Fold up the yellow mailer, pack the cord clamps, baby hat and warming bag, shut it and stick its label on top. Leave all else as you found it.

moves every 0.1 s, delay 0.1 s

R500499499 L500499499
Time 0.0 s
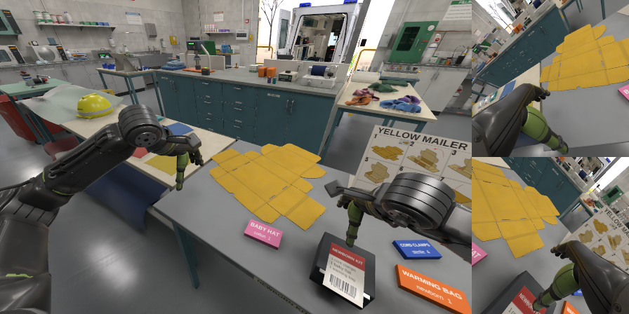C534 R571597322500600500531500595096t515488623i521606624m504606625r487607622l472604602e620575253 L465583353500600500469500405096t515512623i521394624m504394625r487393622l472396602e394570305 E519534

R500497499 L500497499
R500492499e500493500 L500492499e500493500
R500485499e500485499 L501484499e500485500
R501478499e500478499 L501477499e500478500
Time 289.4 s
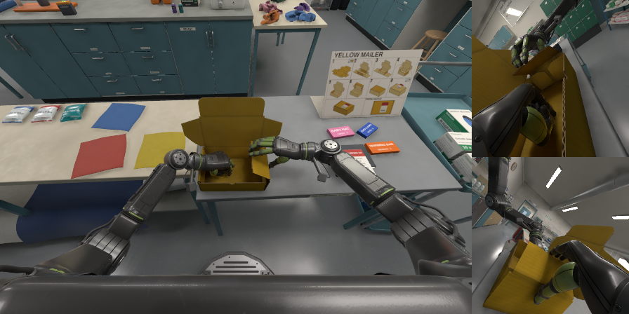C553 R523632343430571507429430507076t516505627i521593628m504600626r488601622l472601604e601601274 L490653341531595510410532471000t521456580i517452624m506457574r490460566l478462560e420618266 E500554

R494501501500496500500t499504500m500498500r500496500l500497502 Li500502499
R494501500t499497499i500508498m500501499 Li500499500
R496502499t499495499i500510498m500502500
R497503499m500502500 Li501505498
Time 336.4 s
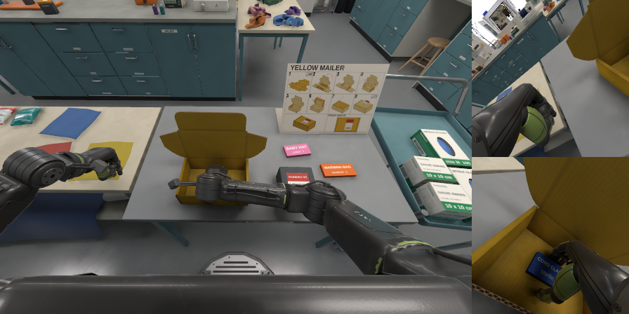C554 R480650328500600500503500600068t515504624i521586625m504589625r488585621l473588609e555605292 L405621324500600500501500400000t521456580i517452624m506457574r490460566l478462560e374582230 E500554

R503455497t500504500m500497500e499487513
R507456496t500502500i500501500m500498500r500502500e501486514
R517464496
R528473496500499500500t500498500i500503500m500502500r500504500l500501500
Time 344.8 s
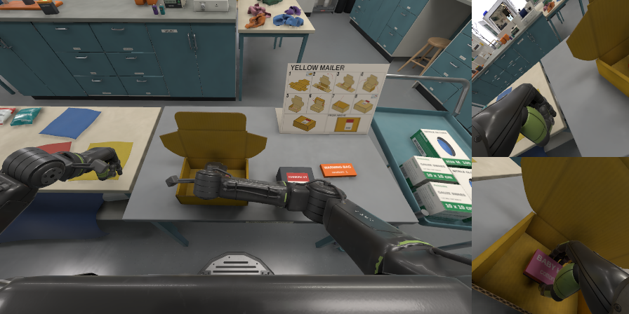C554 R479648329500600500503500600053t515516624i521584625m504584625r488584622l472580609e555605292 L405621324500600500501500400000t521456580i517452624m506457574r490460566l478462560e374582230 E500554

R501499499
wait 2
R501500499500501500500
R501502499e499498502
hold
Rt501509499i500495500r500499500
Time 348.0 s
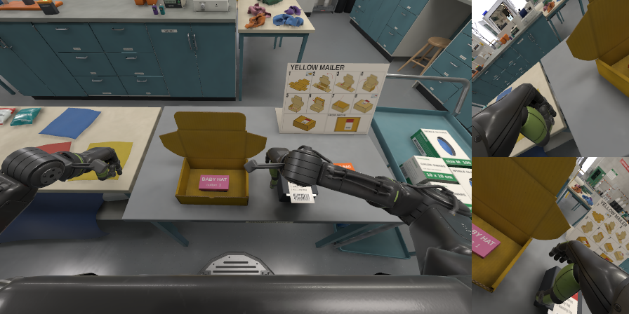C554 R536624326500600500501500600078t515500624i521594625m504593625r488594622l473595607e608589280 L404621324500600500501500400000t521456580i517452624m506457574r490460566l478462560e373582230 E500554

R554499509500499500500
R554501512
R554501515
R554502516
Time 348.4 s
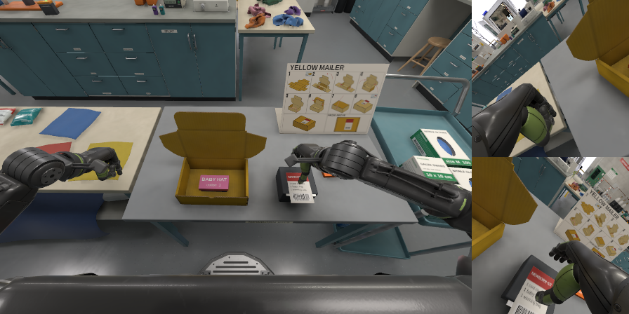C554 R559624331500600500499500600078t515500624i521594625m504593625r488594622l473595607e623576265 L404621324500600500501500400000t521456580i517452624m506457574r490460566l478462560e373582230 E500554

R554502517501499500500
R553502517
R552502516
R550504515
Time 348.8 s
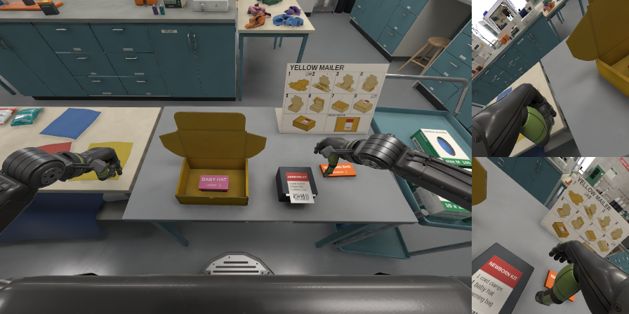C554 R581625339500600500498500600078t515500624i521594625m504593625r487594622l473595607e630566255 L404621324500600500501500400000t521456580i517452624m506457574r490460566l478462560e373582230 E500554

R545507514501499500500
R537513512
R530519509
R523524507
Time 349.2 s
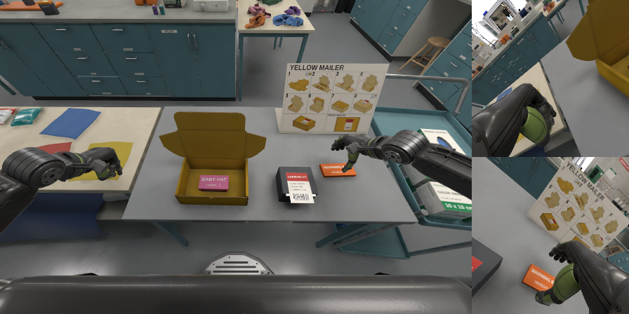C554 R598631344500600500497500600078t515500624i521594625m504593625r487594622l473595607e630564253 L404621324500600500501500400000t521456580i517452624m506457574r490460566l478462560e373582230 E500554

R519524505
R511515503
hold
hold
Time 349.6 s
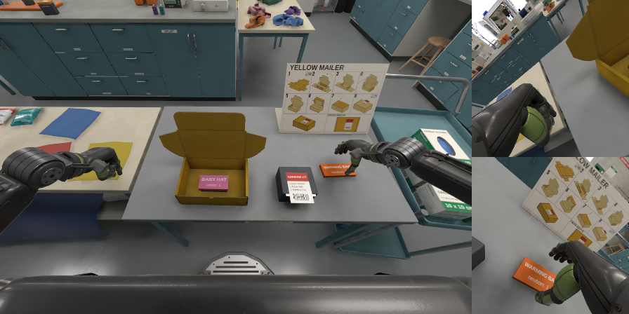C554 R603638345500600500497500600078t515500624i521594625m504593625r487594622l473595607e630566254 L404621324500600500501500400000t521456580i517452624m506457574r490460566l478462560e373582230 E500554

hold
hold
hold
R499499499
hold
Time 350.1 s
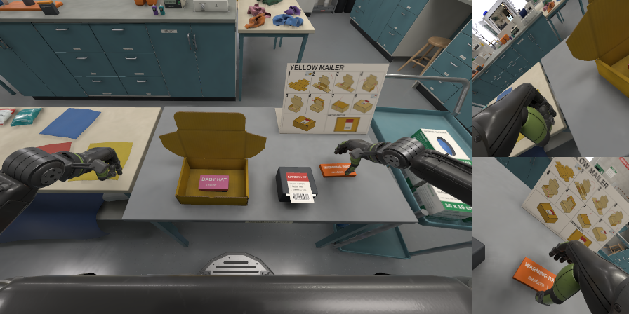C554 R603638345500600500497500600078t515500624i521594625m504593625r487594622l473595607e630566254 L404621324500600500501500400000t521456580i517452624m506457574r490460566l478462560e373582230 E500554

hold
hold
R501514500e498504504
R502529501t500501500i500499500m500499500r500499500l500499500e496510507
R502531501
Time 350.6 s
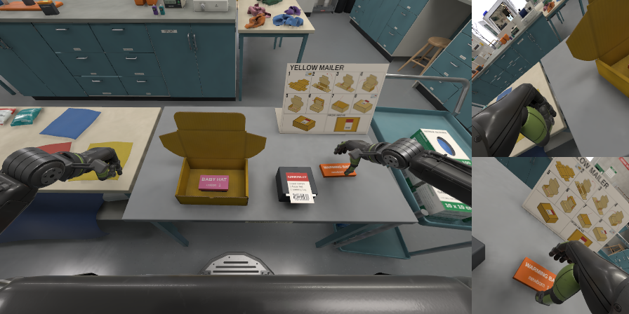C554 R603642346500600500497500600078t515500624i521594625m504593625r487594622l473595607e629568256 L404621324500600500501500400000t521456580i517452624m506457574r490460566l478462560e373582230 E500554

R501524501t500502500m501500500r500496500l500498501
R501516499t500507501i500496501m500499500r500497500
R500510499t500502500i500499500m501500500
R500504499t500506500i500497500m500498500
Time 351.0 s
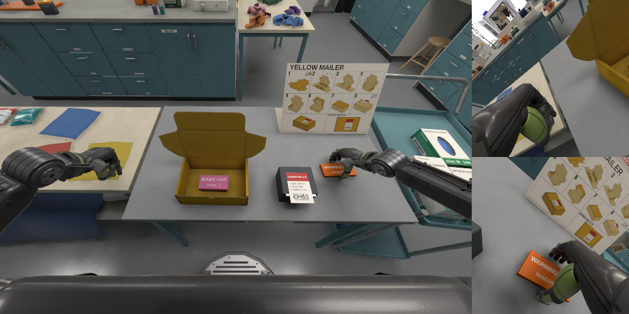C554 R604652346500600500497500600072t515504625i521591626m504592625r488591622l473593608e627572257 L404621324500600500501500400000t521456580i517452624m506457574r490460566l478462560e373582230 E500554

Rt500509500i500495500m500497500
Rt500498500i500499500m500498500
Rt500501500i500497500m500495500r500496500l500496501
Rt500504500m500499500
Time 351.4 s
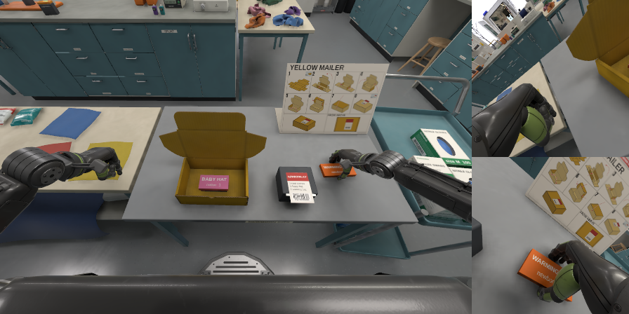C554 R604652346500600500497500600067t515507624i521588626m504590625r488591622l473593608e627572257 L404621324500600500501500400000t521456580i517452624m506457574r490460566l478462560e373582230 E500554

R500501499t501510500i500496500m500499500
Rt501515499i500494500m500498500
Rt501514499i500494500m500496500r500495500l499496500
Rt501513499i500494500m500495500r500493500l499494500
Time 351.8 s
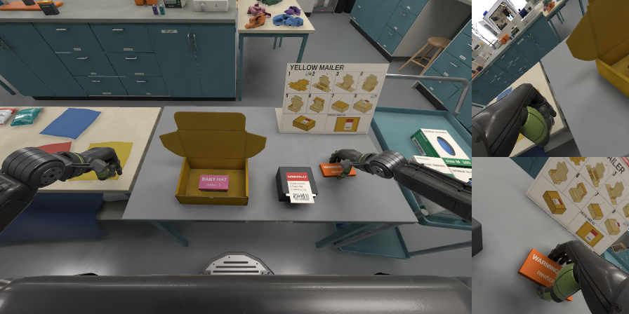C553 R604652346500600500497500600057t515514624i521584626m504588625r488587622l473588609e627572257 L404621324500600500501500400000t521456580i517452624m506457574r490460566l478462560e373582230 E500554

Ri499492500m500494500r500493500l500494500
Rt500512499i499491500r500499500l500496500
Rt500513498i500491499r500499500
Rl500498500
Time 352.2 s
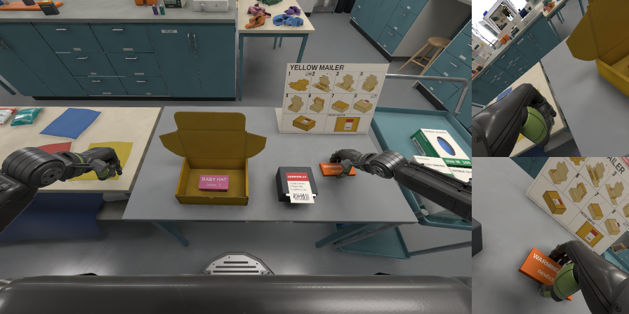C554 R604652346500600500497500600054t515514624i521582626m504583625r487583622l473581609e627572257 L404621324500600500501500400000t521456580i517452624m506457574r490460566l478462560e373582230 E500554

hold
hold
R500485499
R499469498
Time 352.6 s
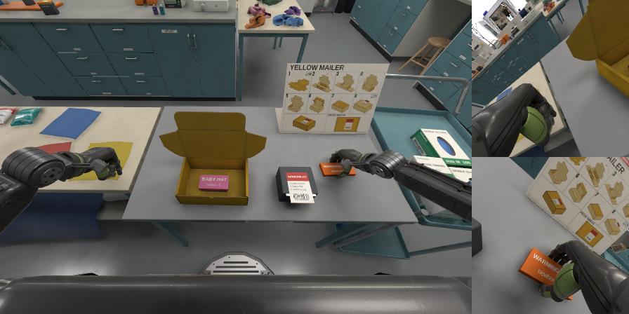C554 R604652346500600500497500600053t515515624i521582625m504583625r487583622l473580609e628571257 L404621324500600500501500400000t521456580i517452624m506457574r490460566l478462560e373582230 E500554

R496458498
R489457495
R480457492
R472460490
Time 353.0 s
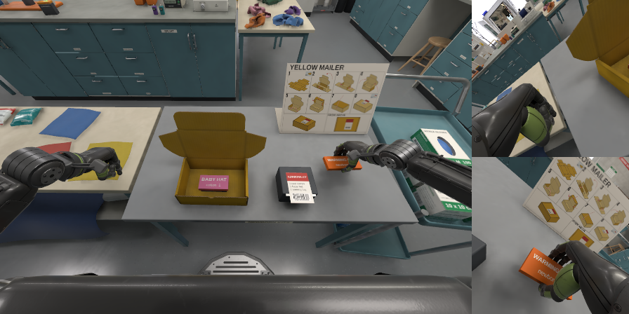C554 R601635345500600500497500600053t515515624i521582625m504583625r487583622l473580609e630564254 L404621324500600500501500400000t521456580i517452624m506457574r490460566l478462560e373582230 E500554

R463471487
R456483485499501500500
R450493483
R447497482
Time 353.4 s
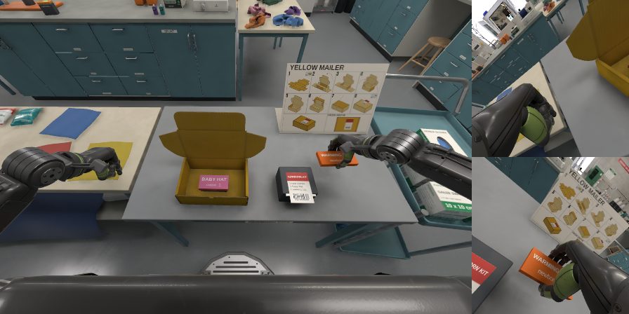C554 R584625340501600500498500600053t515515624i521582625m504583625r487583622l473580609e630565256 L404621324500600500501500400000t521456580i517452624m506457574r490460566l478462560e373582230 E500554

R446500481
R447500482500501500500
R447500482e480527527
R447499483e475528531
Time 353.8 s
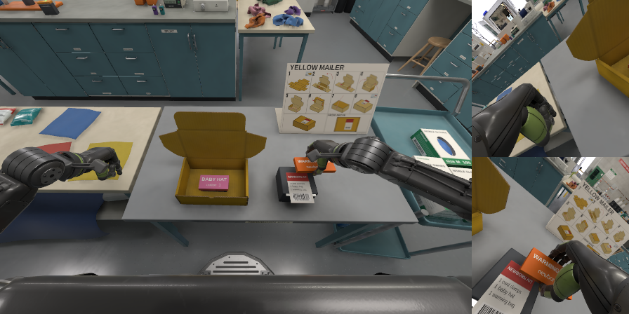C554 R561625332500600501499499600053t515515624i521582625m504583625r487583622l473580609e623577265 L404621324500600500501500400000t521456580i517452624m506457574r490460566l478462560e373582230 E500554

R447499485499500500500e469531533
R446500487499501500500e462532535
R446500490
R446501493
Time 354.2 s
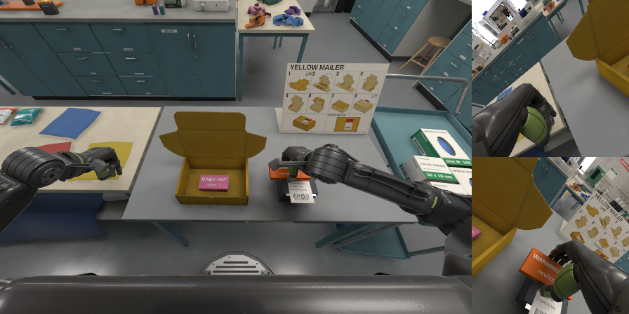C554 R538625327500600500501500600053t515515624i521582625m504583625r487583622l473580609e607590280 L404621324500600500501500400000t521456580i517452624m506457574r490460566l478462560e373582230 E500554

R446502496
R446502499
R446502501500501500500e445513525
R446502501e444508522
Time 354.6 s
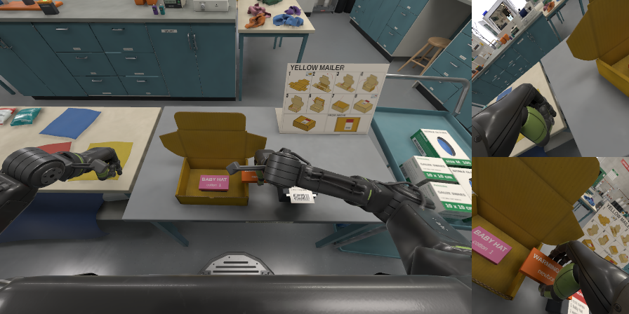C554 R515626326500600500501500600053t515515624i521582625m504583625r487583622l473580609e584598291 L404621324500600500501500400000t521456580i517452624m506457574r490460566l478462560e373582230 E500554

R445502502e444506517
R447503502e446504512
R451507502501501500500e452503507
R459512502e460503502
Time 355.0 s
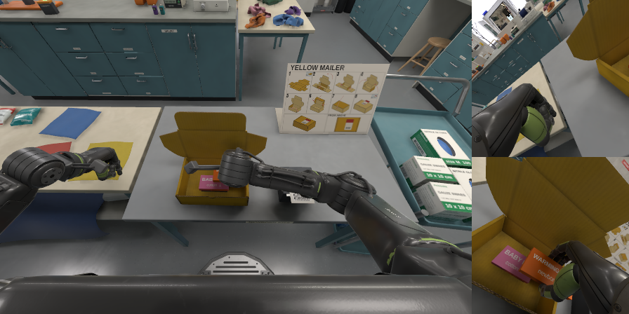C554 R491628327501600499502501600053t515515624i521582625m504583625r487583622l473580609e561600297 L404621324500600500501500400000t521456580i517452624m506457574r490460566l478462560e374582230 E500554

R471521503e474505497
R483528503500500501500e486507494
R492525502e494507494
R497518500e498505495
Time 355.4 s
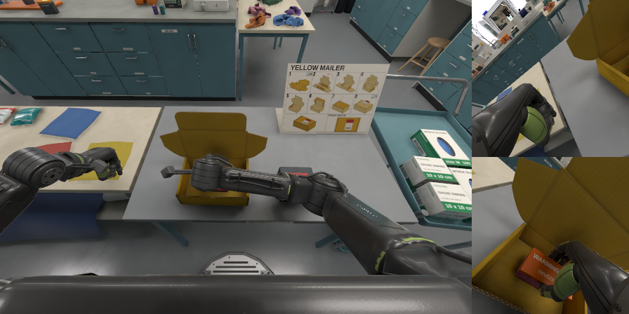C554 R480639329501600500503500600053t515515624i521582625m504583625r487583622l473580609e554603295 L405621324500600500501500400000t521456580i517452624m506457574r490460566l478462560e374582230 E500554

R500512500
R501509499
R501505499
R501501499
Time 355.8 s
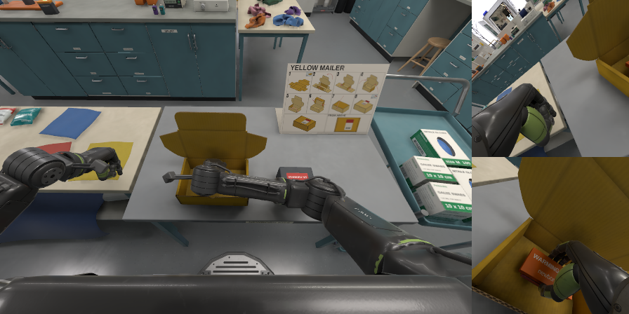C554 R479644329501600500503500600053t515515624i521582625m504583625r487583622l473580609e554604294 L405621324500600500501500400000t521456580i517452624m506457574r490460566l478462560e374582230 E500554

hold
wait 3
R502499499
hold
hold
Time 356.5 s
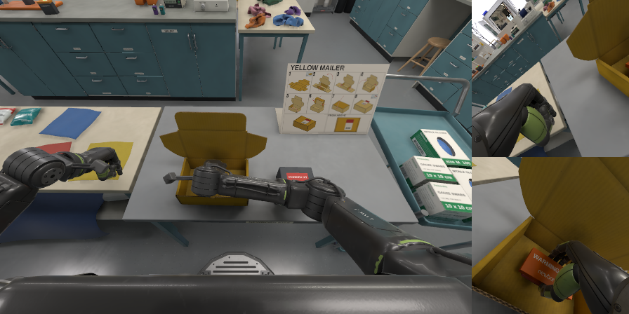C554 R479644329500600500503500600053t515515624i521582625m504583625r487583622l473580609e554604294 L405621324500600500501500400000t521456580i517452624m506457574r490460566l478462560e374582230 E500554

hold
R501500499
R501501499
hold
R501501499t501510500i499494500
Rt500503500i500498500m500499500r500499500
Rt500499500i500501500m500501500r500501500l500501500
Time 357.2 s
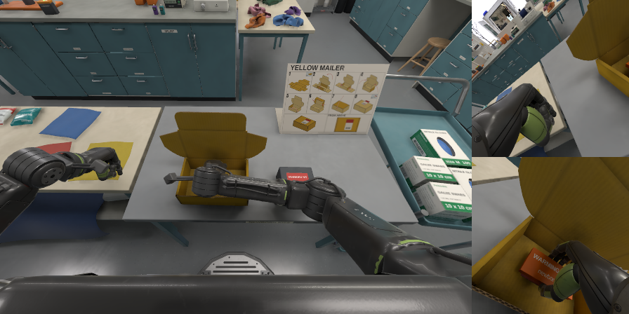C554 R479645329500600500503500600054t515514624i521583625m504583625r487583622l473580609e554604294 L405621324500600500501500400000t521456580i517452624m506457574r490460566l478462560e374582230 E500554

Rt500497500i500503500m500503500r500503500l500503500
Rm500503500r500503500l500503500
hold
Rt500493500i500505500m500504500r500504500l500508500
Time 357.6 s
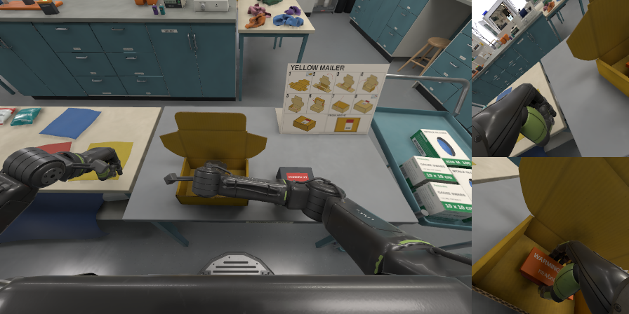C554 R479645329500600500503500600059t515512624i521585625m504586625r487586622l473583609e554604293 L405621324500600500501500400000t521456580i517452624m506457574r490460566l478462560e374582230 E500554

Rt500493500i500504500m500503500l501506500
Rl501503500
Rl500502499
R501496499
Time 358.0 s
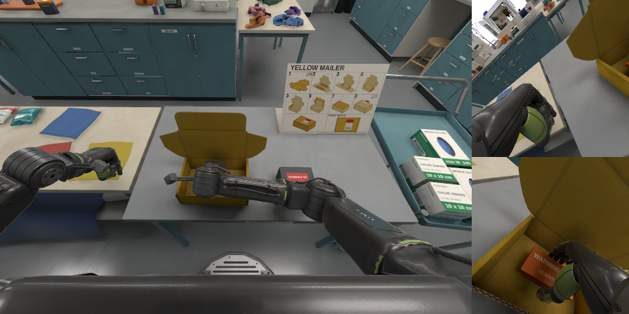C554 R479645329500600500503500600069t515505624i521589625m504589625r487590622l473590609e554604293 L405621324500600500501500400000t521456580i517452624m506457574r490460566l478462560e374582230 E500554

R501480498
R502462496t500501500r500499500l499502500
R506454495502499500500t500506500i500497500m500499500e500486513
R511454495503498500500t500505500i500495500m500495500r500496500l499498500
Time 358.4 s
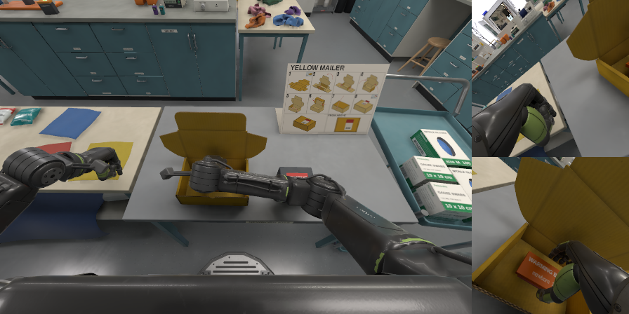C554 R480632328500600501503499600067t515506624i521588625m504589625r487589622l473590609e554601296 L405621324500600500501500400000t521456580i517452624m506457574r490460566l478462560e374582230 E500554

R519455496504496500500t500504500i500495500r500496500
R524456496505495500500t500504500i500495500m500495500r500496500l500495500
R528457496506495500500t500504500i500495500m500495500r500495500l500496500e521482512
R528458496507495500500t500504500i500495500m500495500r500490500l500496500e526470518
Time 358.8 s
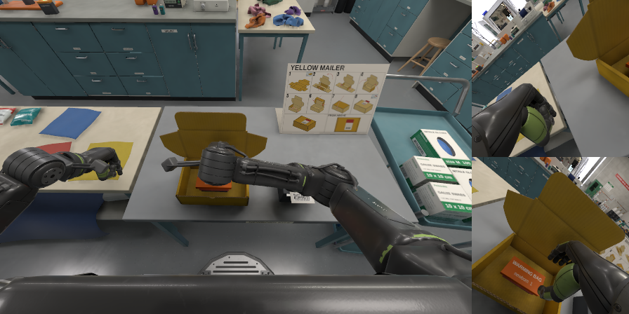C554 R489613327499600509496491600055t515512624i521582625m504583625r487584622l473584609e562595301 L405621324500600500501500400000t521456580i517452624m506457574r490460566l478462560e374582230 E500554

R528458496507494500500t500504500i500495500m500495500r500495500l500496500e530460520
R526460496506495499500t500504500i500495500m500495500r500495500l500496500e526465515
R517475497503497499500t500504500i500496500m500495500r500497500l500496500e514481507
R506491498501499500500t500504500
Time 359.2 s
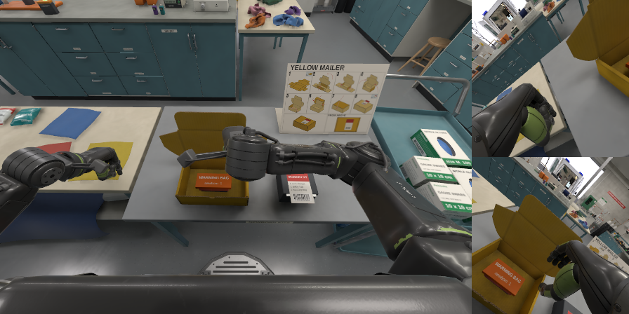C554 R499598326499598517490483598044t515517624i521576625m504576625r487576622l473579609e572582307 L404621324500600500501500400000t521456580i517452624m506457574r490460566l478462560e373582230 E500554

Rt500504500i500498500
R500499499t500501500i500499500
B499501500
B495508498
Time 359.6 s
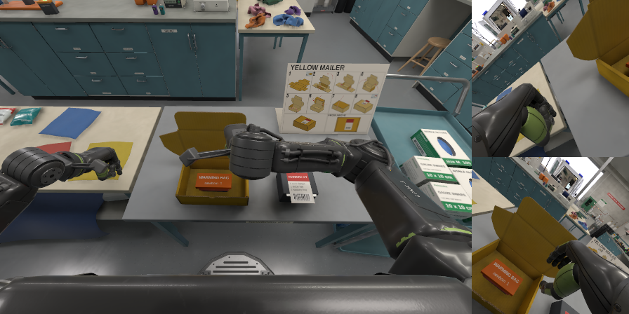C554 R499598326498598517489483598040t515519624i521574625m504574625r487575622l473578609e572582307 L404621324500600500501500400000t521456580i517452624m506457574r490460566l478462560e373582230 E500554

B489521495
B482534492
B477542491
B476542491
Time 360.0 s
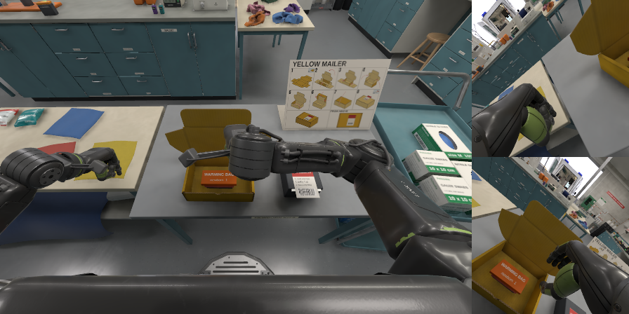C554 R498598325498599517489483598040t515519624i521574625m504574625r487575622l473578609e570582307 L403621323500600500501500400000t521456580i517452624m506457574r490460566l478462560e372582228 E500554

B479536492
B486524494
hold
hold
